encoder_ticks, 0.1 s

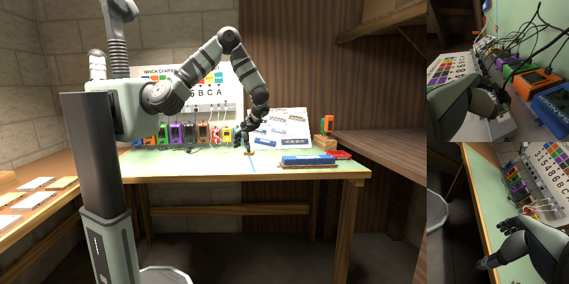R joints 143 29 -52 116 -54 -31 -99, 332 -378 176, 0 0 -100, 43 90 0, 76, tips 13 -5 104, 18 83 105, 3 84 105, -10 84 102. L joints 152 32 -55 100 -60 -12 -106, 470 497 288, 59 33 -74, -49 87 0, 20, tips 13 -23 104, 20 -55 106, 5 -55 104, -9 -36 47. Torso joints 829. Base. Camera -496 -771 447, 81 53 -25, 54 -84 -5
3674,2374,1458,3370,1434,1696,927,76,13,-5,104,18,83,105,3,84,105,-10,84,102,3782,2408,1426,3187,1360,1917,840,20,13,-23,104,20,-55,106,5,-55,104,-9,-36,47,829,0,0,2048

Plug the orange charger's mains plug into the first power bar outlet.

3674,2374,1458,3370,1435,1696,927,76,13,-5,104,18,83,105,3,84,105,-10,84,102,3776,2419,1438,3158,1363,1906,859,5,15,-42,98,19,-44,102,5,-48,101,-9,-36,47,829,0,0,2048
